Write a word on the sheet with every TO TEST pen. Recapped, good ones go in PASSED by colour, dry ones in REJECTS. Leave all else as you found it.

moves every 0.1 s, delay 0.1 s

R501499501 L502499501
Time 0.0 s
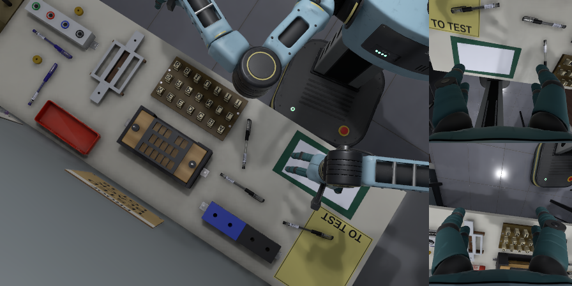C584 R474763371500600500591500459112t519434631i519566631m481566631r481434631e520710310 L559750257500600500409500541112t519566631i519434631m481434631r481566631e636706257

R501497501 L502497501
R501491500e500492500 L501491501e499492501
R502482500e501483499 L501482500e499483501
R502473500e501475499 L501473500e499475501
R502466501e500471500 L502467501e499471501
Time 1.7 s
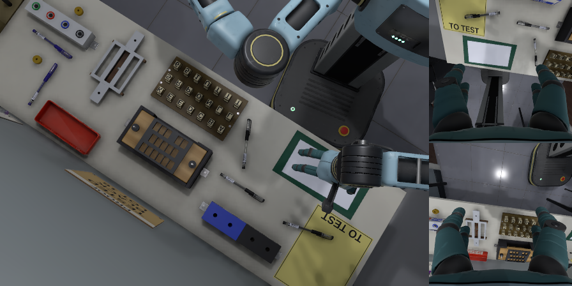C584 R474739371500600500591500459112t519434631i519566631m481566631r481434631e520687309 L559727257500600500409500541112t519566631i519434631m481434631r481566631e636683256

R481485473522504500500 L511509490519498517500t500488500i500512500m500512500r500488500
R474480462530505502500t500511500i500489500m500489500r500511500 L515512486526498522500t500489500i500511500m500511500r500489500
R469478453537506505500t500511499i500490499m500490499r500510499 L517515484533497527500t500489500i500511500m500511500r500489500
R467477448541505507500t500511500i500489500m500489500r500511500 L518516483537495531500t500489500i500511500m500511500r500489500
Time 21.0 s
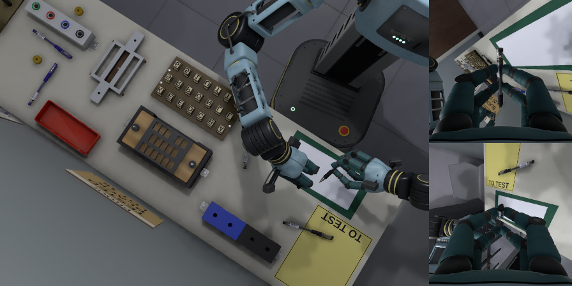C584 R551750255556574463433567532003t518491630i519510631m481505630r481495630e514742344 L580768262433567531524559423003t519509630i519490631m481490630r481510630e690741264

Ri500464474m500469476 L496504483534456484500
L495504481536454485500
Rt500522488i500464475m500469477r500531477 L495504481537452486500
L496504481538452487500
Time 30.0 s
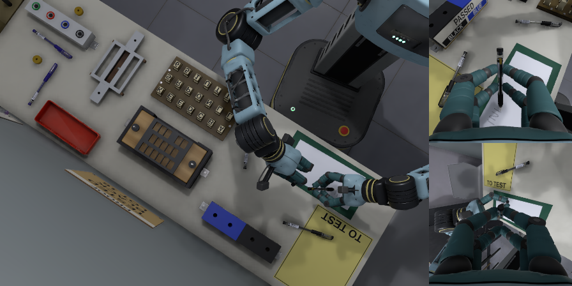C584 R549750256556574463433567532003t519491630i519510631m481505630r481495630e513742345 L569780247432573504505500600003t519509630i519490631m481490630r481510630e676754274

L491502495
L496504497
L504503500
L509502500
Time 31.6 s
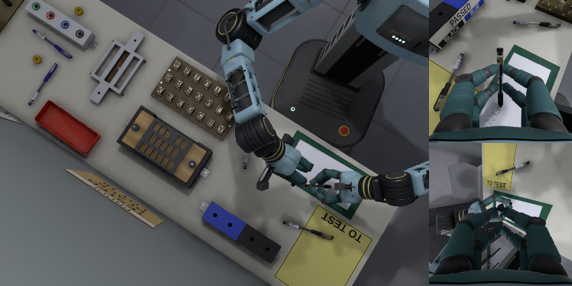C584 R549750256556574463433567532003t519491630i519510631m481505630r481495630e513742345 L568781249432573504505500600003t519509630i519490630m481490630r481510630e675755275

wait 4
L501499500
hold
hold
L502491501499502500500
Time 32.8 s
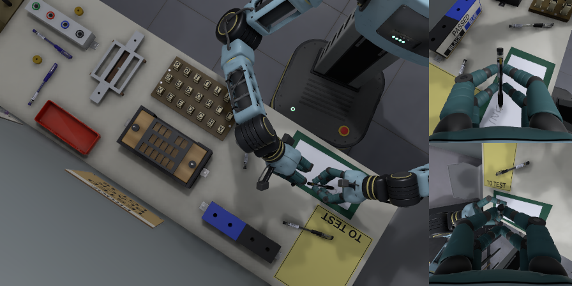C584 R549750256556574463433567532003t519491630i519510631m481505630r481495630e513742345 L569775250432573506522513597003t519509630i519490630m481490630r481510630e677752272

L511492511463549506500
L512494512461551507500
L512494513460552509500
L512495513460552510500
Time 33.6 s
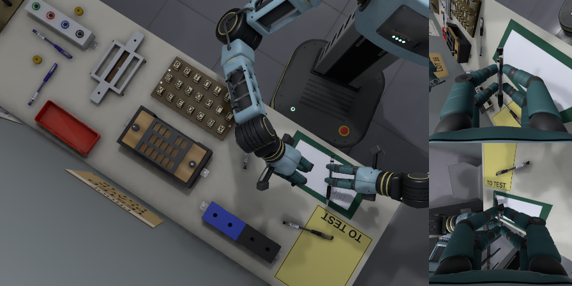C584 R549750256556574463433567532003t519491630i519510631m481505630r481495630e513742345 L576771258432570522569571485003t519509630i519490630m481490630r481510630e688743265

R513498493 L511495512460551517500
R519499493t499521489i501464473 L511495512462548517500
R521501494 L509495511466543516500
R521504500 L503493506476531512500
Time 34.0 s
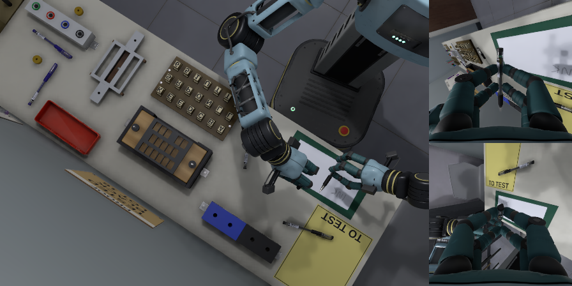C584 R553750254556574463433567532003t519490630i519510631m481505630r481495630e514742343 L579769262433568529535564432003t519509630i519490630m481490630r481510630e690741264

R517506504 L497492501485519508500
R511505505 L495493499493509504500
R506503504 L497496499
hold
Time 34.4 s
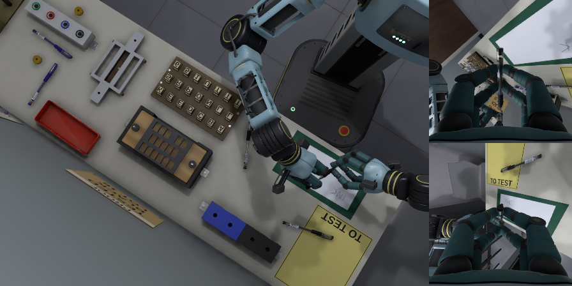C584 R558751254556574463433567532003t518490630i519510630m481505630r481495630e515743343 L579767262433567532512553416003t519509630i519490630m481490630r481510630e690740263

hold
L501499501500500500500
hold
R502501502t500525486i501461468m500466472r500535471 L500500501t500476486i500539468m500537472r501464473
R506504505t500525485i501460467m500465471r500536470 Lt500475485i500540467m500538471r500463472
R510507507i501460467
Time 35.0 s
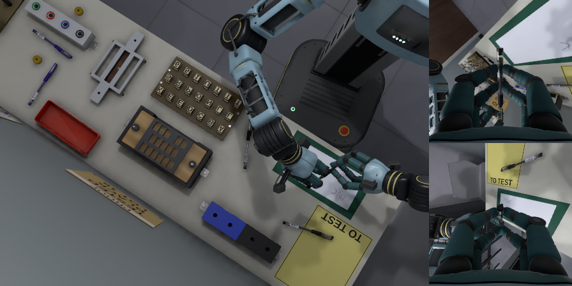C584 R558752254556574463433567532003t518490630i519510630m481505630r481495630e515744343 L579767262433567532512553416003t519509630i519490630m481490630r481510630e690740262

R513509509m500465470
R514508509
R513508509
R511507508
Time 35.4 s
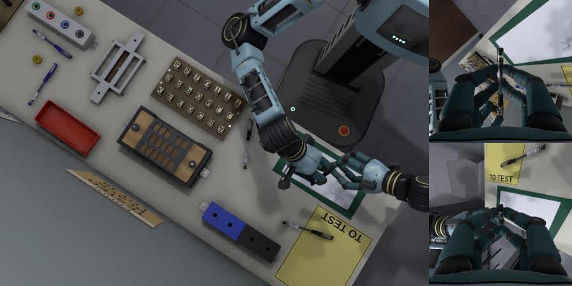C584 R562754257556574463433567532003t518490630i519510630m481504630r481495630e516745345 L579767262433567533512553416003t519509630i519490630m481491630r481509630e689740262

R511507507
R509506506
R509505506
R509505506
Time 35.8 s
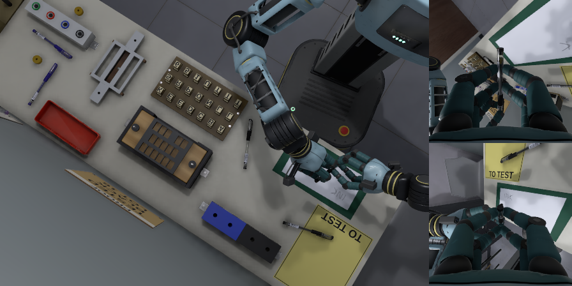C584 R565757259556574462433567532003t518491630i519510630m481504630r481495630e517747347 L579768263433567533512553416003t519509630i519490630m481490630r481509630e690740263

hold
R505502503
R501499501
R498497499
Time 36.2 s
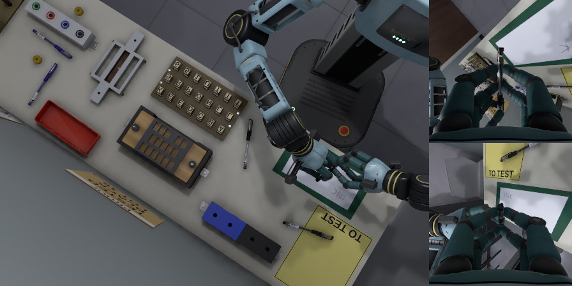C584 R566757259555574462433567532003t519491630i519510630m481504630r481495630e517747348 L580768263434567533512553416003t519509630i519490630m481490630r481509630e690740263

R496496498
R496496498
R497496499
hold
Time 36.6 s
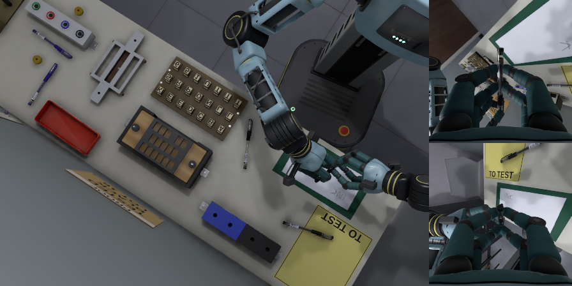C584 R565756258556574463433567532003t518491630i519510630m481504630r481495630e517747347 L579767262433567532511552416003t519509630i519490630m481490630r481509630e690740263

hold
L501500501
hold
Rt500520490i500467477m500472480r500529479 Lt500477487i501538470m501536473r501466476
Rt500507497i500487494m500489494r500511494 Lt500480490i501534476m501532479r501470481
Rt500499500i500501500m500501500r500499500 Lt500483492i501530480m501528483r501474485
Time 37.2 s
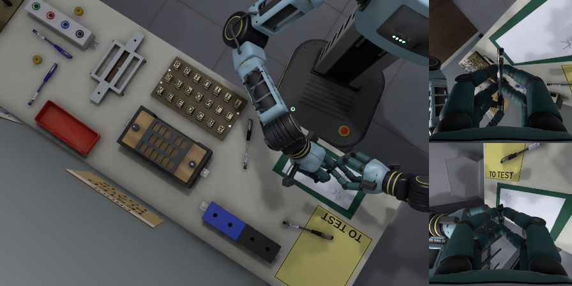C584 R564756258556574463433567532004t518490630i519510630m481505630r481495630e517746346 L579767262433567532512552416003t519509630i519490630m481490630r481509630e689740262

R500499501t500497500i500503500m500503500r500497500 Lt500485493i501528482m501526485r501476487
Rt500496500i500504500m500504500r500496500 Lt500486494i501526484m501524487r501478489
Lt500487494i501524485m501522488r501479489
Rt500499500 Lt500488495i501523486m501521489r501480490
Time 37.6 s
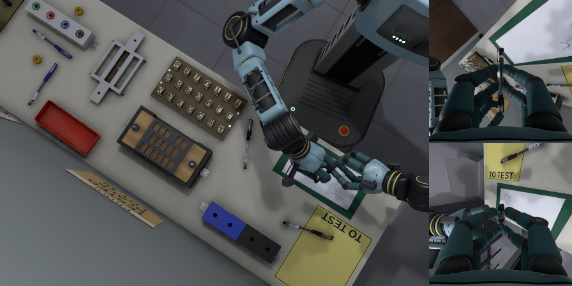C584 R564756258556574463433567532012t518487630i519514631m481508630r481491630e517746346 L579767262433567532512553416003t519510631i519490630m481490630r481510631e689740262

Li501523487m501520489r501481490
Rt500499500i500502500m500505500r500495500 Lt500488495i501522488m501519490r501481491
R501500501499501501500i500501500m500506501r500494501 L500497504504496498500i501521488m501519490r501482491
R501500501498502501500t500498501i500501500m500506501r500494501 L499494508509492496500t500489495i501521488m501519490r501482491
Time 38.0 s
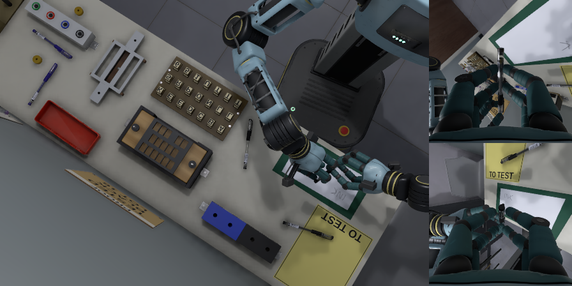C584 R564756258556574463433567532014t518486630i519516631m481511630r481488630e517746346 L579767262433567532512553416004t519510631i519490630m481490630r481510631e689740262

R501500501496503502500t500498501i500501500m500504501 L497490513514487493500
R501500501495504502500 L496487516518483492500i501521489m501518491r501482491
R501500502495505502500 L494485516520481491500i501520489m501518491r501482491
R501500502495505502500m500501500r500499500 L494485515520481491500i501520489m501518491r501482491
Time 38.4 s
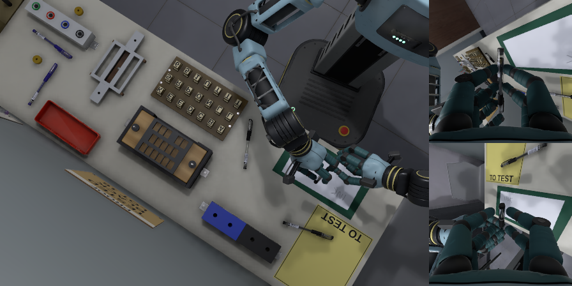C584 R564756258553573458433567532017t518484631i519517631m481516631r481484631e517747348 L578764266434567533529564429004t519510631i519490630m481490630r481510631e689740262

R501500501495504502500 L494486512518484492500i501520489m501518491r501482491
R501500501496503502500t500506500i500495500m500495500r500505500 L495489509514487493500
Rm500495500 L496493506509492496500
Rt501506500i500495500m500495500r500505500 L498496504
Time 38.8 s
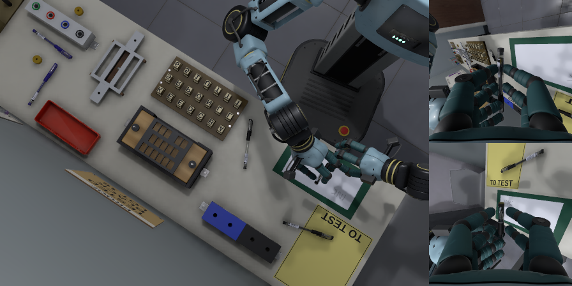C584 R564756258549572452433567532013t518486631i519515631m481515631r481485631e517748351 L576760270434567534547572449004t519510631i519490630m481490630r481510631e686740262

R501500501500501500500t501506500i500495500m500495500r500505500
Rt500501500i500499500m500500499r500503500
Rt500505498i500492497m500492497r500507497
Rt500509495i500485493m500485493r500514493
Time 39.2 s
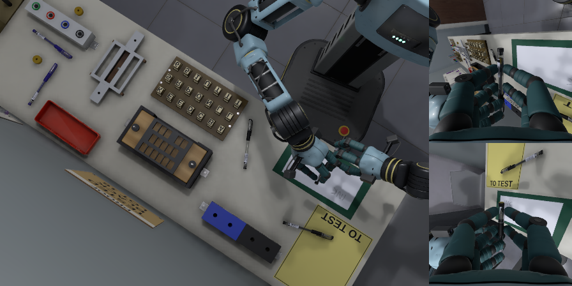C584 R564756258549572451433567532008t519490632i519513632m481513631r481489632e517748351 L575759270434567534549573452004t519510631i519490630m481490630r481510631e686741262

Rt500513493i500479489m500479490r500519490
Ri500480490 L501500501500500500500
hold
Rm500481491
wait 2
Lt500494498i500510495m500509496r500491496
Lt500499500i500499500m500501500r500501500
Lt500502500i500498500m500498500r500502500
Lt500504500i500496500m500496500r500504500
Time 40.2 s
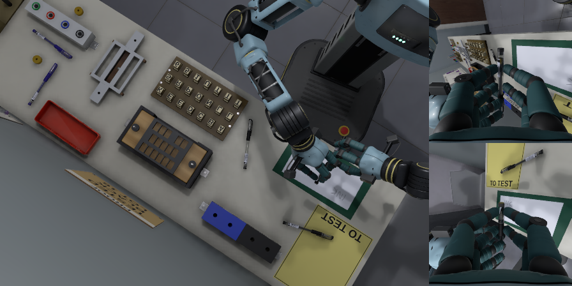C584 R564756258549572451433567532004t519491630i519512631m481512631r481490631e517748351 L575759270434567534548573451006t519511631i519488631m481489631r481512631e686741262

Lt500508500i500494500m500493500r500507500
Lt500507499i500494500m500493500
Lm500496500r500504500
Lt500501500
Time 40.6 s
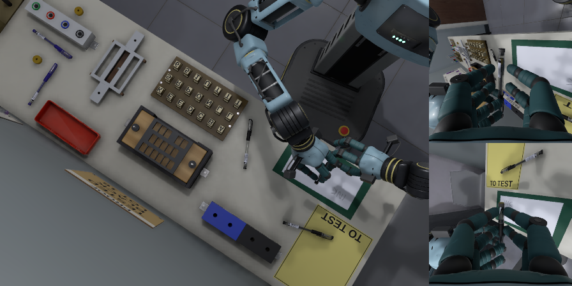C584 R564756258549572451433567532004t519491630i519512631m481511631r481490631e517748351 L575760270434567534548573452019t519518631i519483631m481482631r481518631e686741262

L503496499
L509491496
R497499497498499501500 L514486494
R492497491494498503500 L517483493
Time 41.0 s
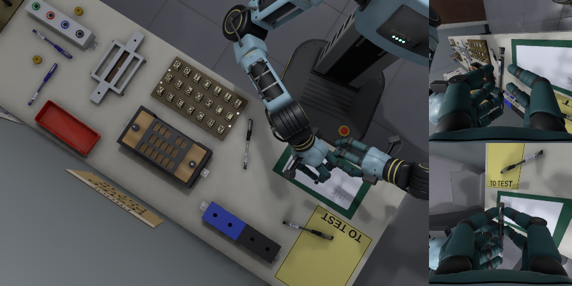C584 R564756258549572451433567532004t519491630i519512631m481511631r481490631e517748351 L577758269434567534549573452021t519519631i519482631m481482631r481518631e686740262

R482495479488497507500 L515485494
R470493467480495512500
R461492456475494516500
R455491449472494519500
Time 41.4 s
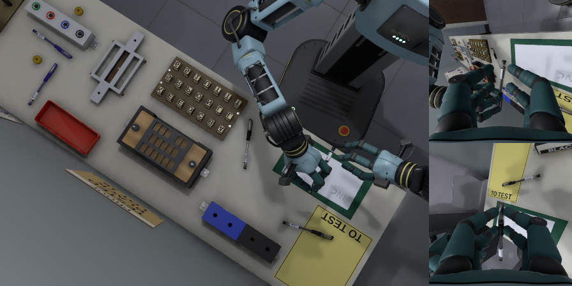C584 R558755250545569443426565519004t519491630i519512631m481511631r481490631e516747350 L581754267434567534549573452021t519519631i519481631m481482631r481518631e690738261

R452491446471494521500
R451490445470495523500
R451489445470496525500 L501499501
R450489445471497527500
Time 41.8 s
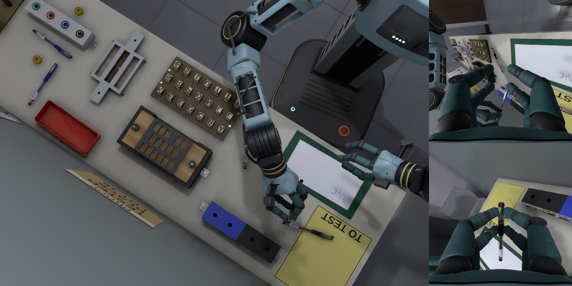C584 R541752232535557426412547495004t519491630i519512631m481511631r481490631e516745346 L581754267434567534549573452021t519519631i519481631m481482631r481518631e690738261

R451490446473499527500
R453492447475500527500t500511495e504490473
R460497455479501524500
R471504468485502518500
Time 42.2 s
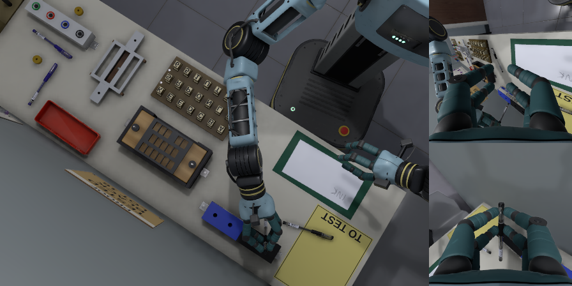C584 R525749213522542412403516483004t519491630i519512631m481511631r481490631e517743338 L581754267434567534549573452021t519519631i519481631m481482631r481518631e690738261

R482512481491502512500
R491517491
R497516496497501503500
R499511499
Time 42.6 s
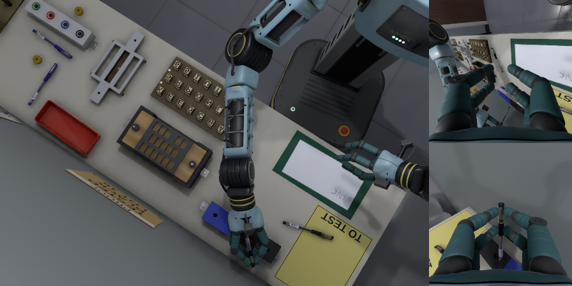C584 R518753206516535408401501483004t519491630i519512631m481511631r481490631e519742333 L581754267434567534548573452021t519519631i519481631m481482631r481518631e690738261

hold
hold
hold
hold
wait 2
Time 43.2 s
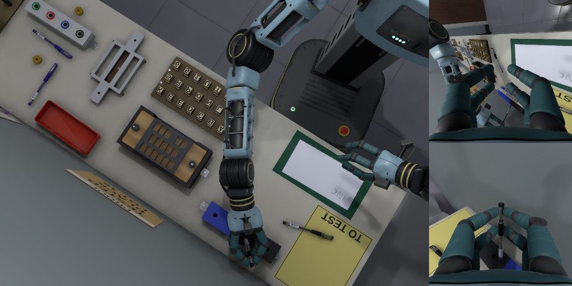C584 R518754206515534407401500484004t519491630i519512631m481511631r481490631e519742333 L581754267434567534548573452021t519519631i519481631m481482631r481518631e690738261

R502499501
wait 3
R506500500
R511501499
R515503499500499501500
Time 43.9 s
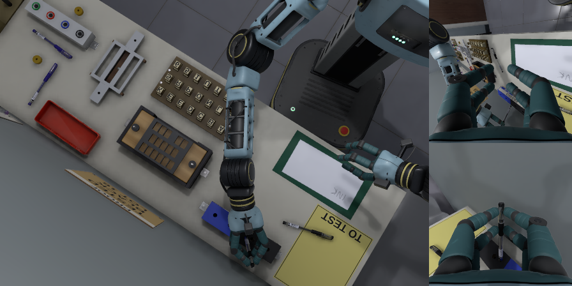C584 R519754206515534407401500484004t519491630i519512631m481511631r481490631e519743333 L581754267434567534548573452021t519519631i519481631m481482631r481518631e690738261

R515503499
R511505499t500510495i501480490m501480490r501517491
R506506500
R502506500
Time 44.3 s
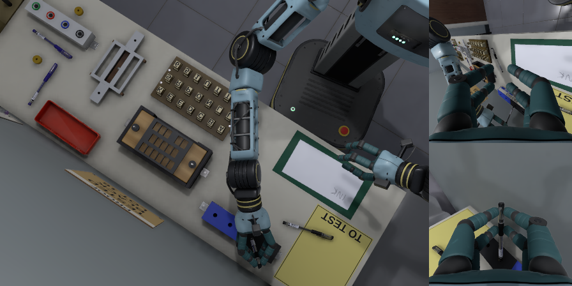C584 R523756205516534407401499483004t519491630i519512631m481511631r481490631e521744332 L581754267434567534548573452021t519519631i519481631m481482631r481518631e690738261

R501505501
hold
hold
Ri501481491m501481491r501518492
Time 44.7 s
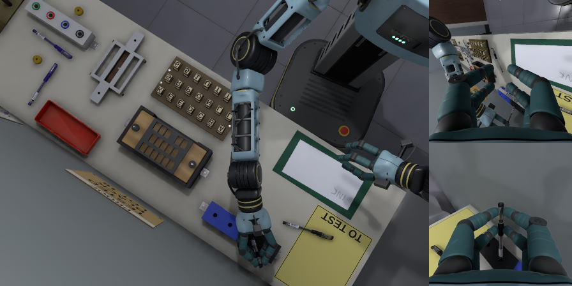C584 R523758205516534407401499483005t519491630i519511631m481511631r481490631e522744332 L581754267434567534548573452021t519519631i519481631m481482631r481518631e690738261

Ri501481491m501481491r501518492
Ri501481490m501481490r501518491
hold
Rt499511496i501481491m501481491r501518491
R501500500
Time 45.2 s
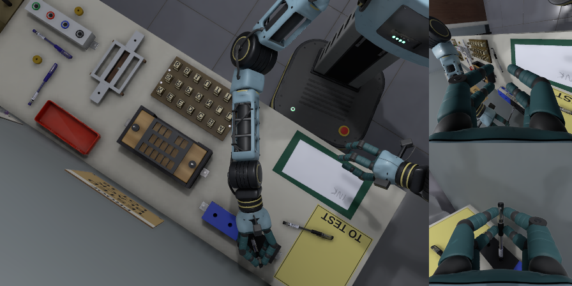C584 R523758205516534407401499483004t518490630i519511630m481511630r481490631e522744332 L581754267434567534548573452021t519519631i519481631m481482631r481518631e690738261

R501499499
R501499498499500500500
R501499500496500499500
R500499506491500498500i501482491m501481491r501518491
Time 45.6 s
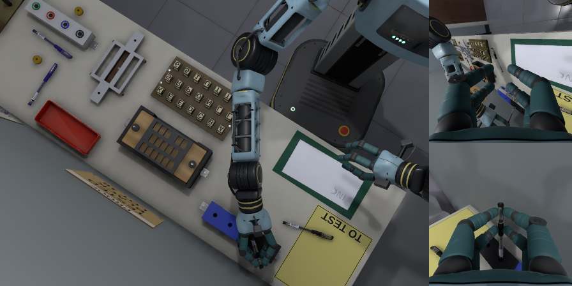C584 R524758204516534407402499483005t518490631i519511630m481511631r481490631e522744332 L581754267434567534548573452021t519519631i519481631m481482631r481518631e690738261

R499499513486500497500
R498499519483500497500
R497500522481500497500
R496502523480501496500
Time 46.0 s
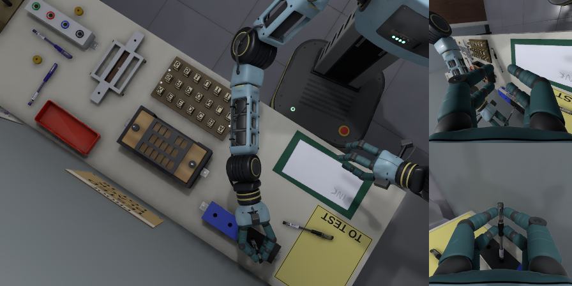C584 R523757208517519403402499482005t518490631i519511630m481511631r481490631e522747337 L581754267434567534548573452021t519519631i519481631m481482631r481518631e690738261

R496502520482501497500
R496502514
R498501508494501499500
hold
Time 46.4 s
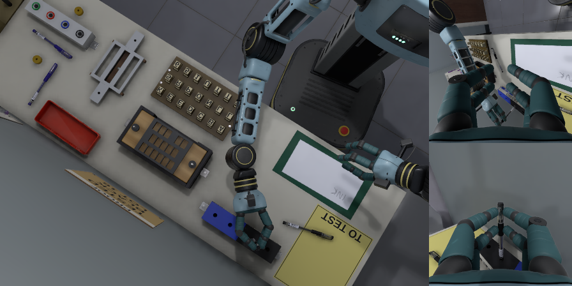C584 R522758214517502401401499483005t518490631i519511630m481511631r481490631e529755343 L581754267434567534548573452021t519519631i519481631m481482631r481518631e690738261

hold
hold
R501504501
R501509501
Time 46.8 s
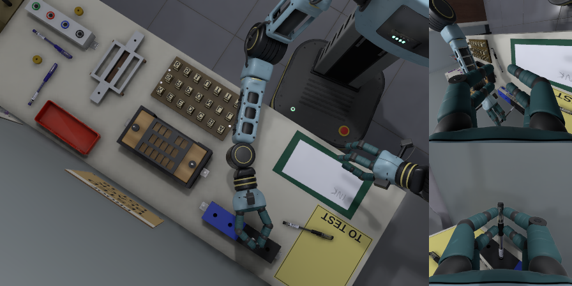C584 R522758214517500401401499483005t518490631i519511630m481511631r481490631e531756343 L581754267434567534548573452021t519519631i519481631m481482631r481518631e690738261

R501513501
R501515500
R501515501
R501515501t500509496i501487494m501486493r501514493
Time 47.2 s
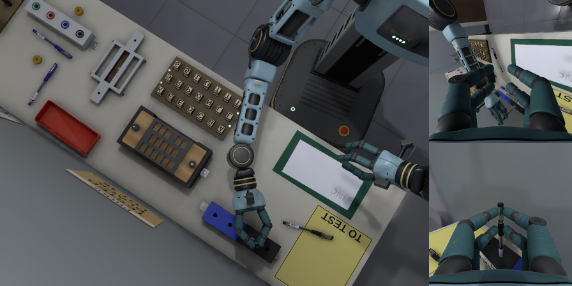C584 R522763214517500401401499483005t518490631i519511630m481511631r481490631e535757342 L581754267434567534548573452021t519519631i519481631m481482631r481518631e690738261

R501510501t500503499i500495498m500495498r500505498
Rt500499500i500501500m500501500r500499500
Rt500497500i500503500m500503500r500497500
Rt500495500i500505500m500505500r500495500
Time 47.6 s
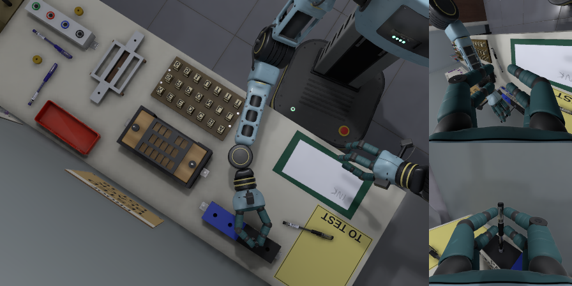C584 R522766214517500401401499483008t518489631i519512631m481513631r481488631e536758341 L581754267434567534548573452021t519519631i519481631m481482631r481518631e690738261

Rt500492500i500508500m500507500r500493500
Rt501494500i500505500m500505500
Ri500502500m500502500r500497500
Rr500499500
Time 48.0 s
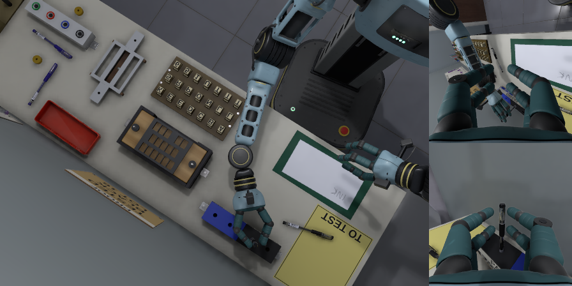C584 R522766214517500401401499483021t518481631i519519631m481519631r481482631e537758341 L581754267434567534548573452021t519519631i519481631m481482631r481518631e690738261

hold
hold
hold
hold
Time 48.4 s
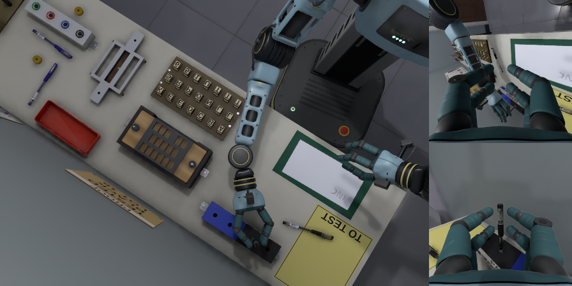C584 R522766214517500401401499483021t519481631i519518631m481518631r481482631e537758341 L581754267434567534548573452021t519519631i519481631m481482631r481518631e690738261

hold
hold
hold
hold
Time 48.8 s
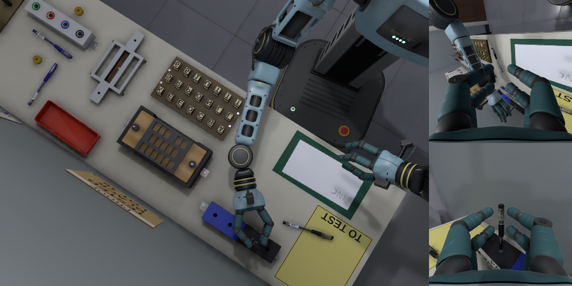C584 R522766214517500401401499483021t519481631i519518631m481518631r481482631e536758341 L581754267434567534548573452021t519519631i519481631m481482631r481518631e690738261

hold
R499499510 L505503493495503499500t500501500i500499500m500499500r500501500
R497499520t500499500i500502500m500502500r500498500e494503519 L511506483490508497500
R496499529500500502500e491504528 L520512467482515494500
